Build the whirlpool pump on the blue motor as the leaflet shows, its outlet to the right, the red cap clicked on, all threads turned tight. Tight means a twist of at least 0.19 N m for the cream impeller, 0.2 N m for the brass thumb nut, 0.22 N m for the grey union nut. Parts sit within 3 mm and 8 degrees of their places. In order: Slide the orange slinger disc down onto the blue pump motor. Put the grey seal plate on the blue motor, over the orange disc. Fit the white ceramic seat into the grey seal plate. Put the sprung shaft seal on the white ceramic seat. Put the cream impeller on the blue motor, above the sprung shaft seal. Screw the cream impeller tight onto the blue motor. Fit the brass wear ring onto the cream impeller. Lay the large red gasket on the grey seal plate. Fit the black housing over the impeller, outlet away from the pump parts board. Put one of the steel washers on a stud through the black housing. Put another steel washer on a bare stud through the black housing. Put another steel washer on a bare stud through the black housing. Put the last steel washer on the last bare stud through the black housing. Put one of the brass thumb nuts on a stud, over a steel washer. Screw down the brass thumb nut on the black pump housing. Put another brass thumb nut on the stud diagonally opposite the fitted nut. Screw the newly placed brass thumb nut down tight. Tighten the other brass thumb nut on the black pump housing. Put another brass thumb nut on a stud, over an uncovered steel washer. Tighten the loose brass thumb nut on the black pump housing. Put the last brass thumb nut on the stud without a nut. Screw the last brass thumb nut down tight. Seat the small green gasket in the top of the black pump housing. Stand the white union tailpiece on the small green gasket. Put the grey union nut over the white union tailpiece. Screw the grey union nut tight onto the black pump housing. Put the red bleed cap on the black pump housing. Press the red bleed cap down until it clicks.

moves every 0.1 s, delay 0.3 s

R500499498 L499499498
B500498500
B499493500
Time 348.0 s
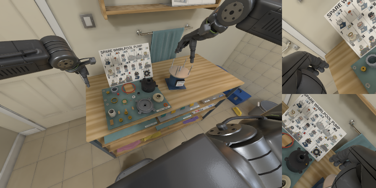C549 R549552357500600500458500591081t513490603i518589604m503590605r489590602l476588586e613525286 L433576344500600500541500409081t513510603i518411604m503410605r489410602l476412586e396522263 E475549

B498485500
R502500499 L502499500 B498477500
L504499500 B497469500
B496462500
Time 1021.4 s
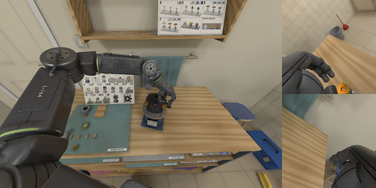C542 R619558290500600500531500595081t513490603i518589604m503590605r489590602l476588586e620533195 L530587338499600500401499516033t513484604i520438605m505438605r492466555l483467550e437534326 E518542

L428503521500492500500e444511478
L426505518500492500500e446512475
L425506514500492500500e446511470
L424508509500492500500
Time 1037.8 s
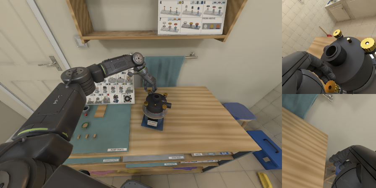C542 R619557290500600500531500595081t513490603i518589604m503590605r489590602l476588586e621534195 L513595367500600500411500546023t513479605i519444605m505442605r491464547l482465543e440552329 E518542

L500500499500472500500r500502506
L499500499500456500500i501499501l501502505e467488493
L499499499500444500500r500500503
L499499499501438499500r500500502
L500499499501435499500r500500502
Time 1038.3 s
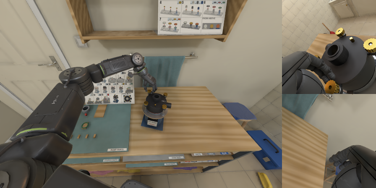C542 R619557290500600500531500595081t513490603i518589604m503590605r489590602l476588586e621534195 L513595367500600500407500536024t512479605i519443605m506442605r492465550l481466545e437551329 E518542

L500499499501434498500l500500501e493462492
L500498499501434498500
L500498499501434498500
L500498499501433498500
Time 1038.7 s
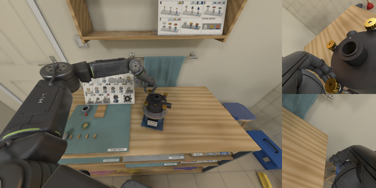C542 R619558290500600500531500595081t513490603i518589604m503590605r489590602l476588586e621534195 L513596368498600500403498476025t512479605i520442606m506442605r492466554l482467549e428545326 E518542

L500498500502433499500e535482504
L499498501502432499500e546483505
L499498500502433500500e559474501
L499498500502436501500e567465494
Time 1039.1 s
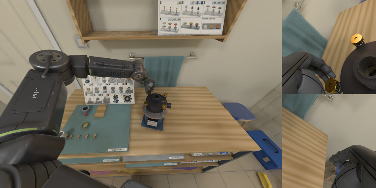C542 R619558290500600500531500595081t513490603i518589604m503590605r489590602l476588586e621534195 L513596367499600498441498419025t512479605i520442606m506441605r492466555l482467550e430535325 E518542

L499498500502452502500e556469492
L498497500502471502500
hold
hold
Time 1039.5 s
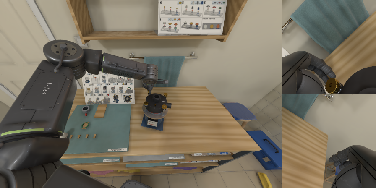C542 R619558290500600500531500595081t513490603i518589604m503590605r489590602l476588586e621534195 L513596367501600498507498400025t512479605i520442606m506442605r492466555l482467550e444528325 E518542

hold
hold
Lt500497500i500504500m500503500
Lt500495500i500505500m500505500
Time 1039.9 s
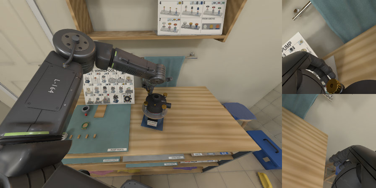C542 R619558290500600500531500595081t513490603i518589604m503590605r489590602l476588586e620534195 L513596368500600500532500405025t512479605i520442606m506442605r492466555l482467550e453523324 E518542

Lt500497500i500503500m500503500
Lt501489497i499506498m499504498l500500499
Lt503475490i498513495m499510495r500500498l500500498
Lt504468485i497516493m499514493l501500498
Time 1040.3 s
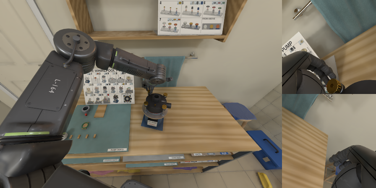C542 R619558290500600500531500595081t513490603i518589604m503590605r489590602l476588586e621534195 L513596368499600500532500405021t512478605i520444606m506444605r492466555l482467550e453523324 E518542

L499499499500502500500t504470486i497515494m500512494r500500497l501500498
L498499500500511500500t504469486i497517494m500514494l501499498
L498499500500524499500t503470486r500500498
L498499500500541499500t501477491i498513496m499510496r500500498l500500498e465501499
L498499499500555499500t501479492i498511496m499509497r500500498l500500498e451513501
